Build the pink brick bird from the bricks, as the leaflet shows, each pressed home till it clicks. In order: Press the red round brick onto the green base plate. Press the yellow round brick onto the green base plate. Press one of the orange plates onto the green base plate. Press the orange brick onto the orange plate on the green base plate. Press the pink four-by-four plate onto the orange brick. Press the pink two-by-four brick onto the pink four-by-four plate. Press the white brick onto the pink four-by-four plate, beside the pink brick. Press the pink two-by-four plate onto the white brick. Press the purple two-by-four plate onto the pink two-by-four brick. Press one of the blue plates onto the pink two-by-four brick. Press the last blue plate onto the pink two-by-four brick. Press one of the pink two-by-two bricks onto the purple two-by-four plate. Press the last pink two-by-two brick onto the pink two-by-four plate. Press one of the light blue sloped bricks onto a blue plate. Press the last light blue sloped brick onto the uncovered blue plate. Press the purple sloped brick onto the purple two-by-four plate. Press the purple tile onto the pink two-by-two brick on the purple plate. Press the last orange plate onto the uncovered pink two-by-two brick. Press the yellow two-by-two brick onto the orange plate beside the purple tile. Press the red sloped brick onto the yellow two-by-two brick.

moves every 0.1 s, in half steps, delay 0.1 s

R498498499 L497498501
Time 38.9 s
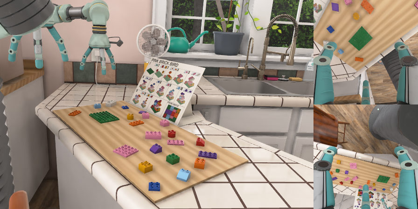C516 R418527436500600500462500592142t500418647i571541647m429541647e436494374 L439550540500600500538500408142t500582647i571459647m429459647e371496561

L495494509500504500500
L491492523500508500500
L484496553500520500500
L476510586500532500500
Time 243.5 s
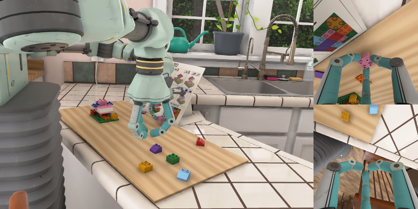C516 R496563393500600500548500412012t500486633i512507633m488507633e461497331 L504597534500600500556500417029t500521645i520490645m479490645e437524555

L343430531
L339436531497498501500
L337442530
L335448529
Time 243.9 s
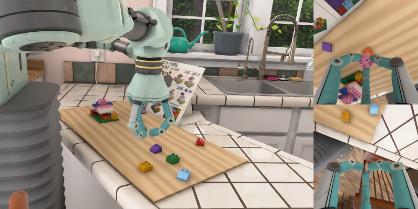C516 R495563393500600500548500412012t500486633i512507633m488507633e461497331 L479587539501600500557499418029t500521645i520490645m479490645e416517571

L335452529t500483491i472512484m528512484
L341462527
L353472526
L385490519
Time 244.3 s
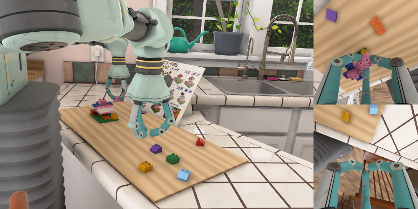C516 R495563393500600500548500412012t500486633i512507633m488507633e461497332 L454580543501600499557499418029t500520644i520490645m479489645e393516580

L422502513500500500500
L458508507
hold
hold
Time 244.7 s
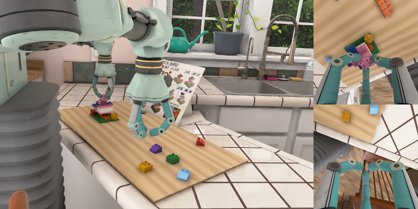C516 R495563393500600500548500412012t500486633i512507633m488507633e462497332 L444581545502600499557498418029t500520644i520490645m479489645e383518582

hold
hold
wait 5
L499498497
hold
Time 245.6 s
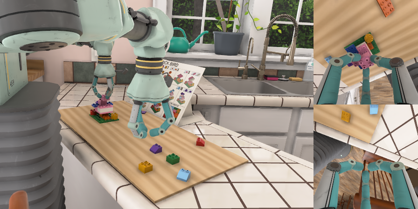C516 R495563393500600500548500412012t500486633i512507633m488507633e462497332 L444581545501600499557499418029t500520644i520490645m479489645e383518582

L499498497
Lt500484492i471511483m529512484
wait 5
L498508499501500503500
L497520498
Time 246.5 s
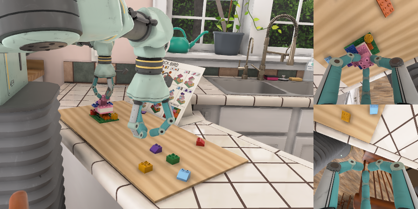C516 R495563393500600500548500412012t500486633i512507633m488507633e462497332 L444581545501600499557499418029t500520644i520489645m479489645e383518582

L497530498
L498530499m530511483
L498520499
L497512501
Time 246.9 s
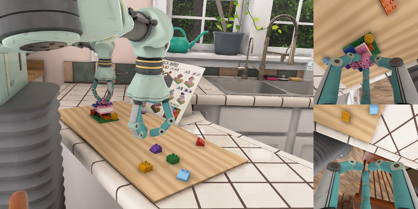C516 R495563393500600500548500412012t500486633i512507633m488507633e462497332 L444586545500600499557500418029t500520644i520489645m479489645e384519582

L497506501
L497504501
hold
hold
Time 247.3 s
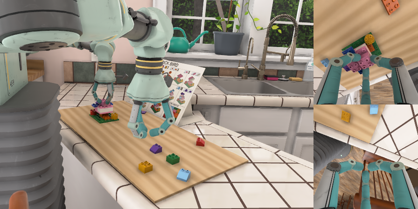C516 R495563393500600500548500412012t500486633i512507633m488507633e462497332 L444588545500600499557500418029t500520644i520489645m479489645e384520582

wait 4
L498504499t500485493
L498512499503500499500
L498518499
L497522501
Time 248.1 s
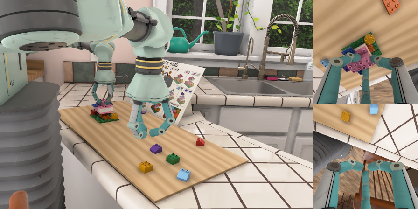C516 R495563393500600500548500412012t500486633i512507633m488507633e462497332 L444588545500600500557500418029t500520644i520489645m479488645e384520582

L497518501
hold
Lt500484492i473515484m526515485
hold
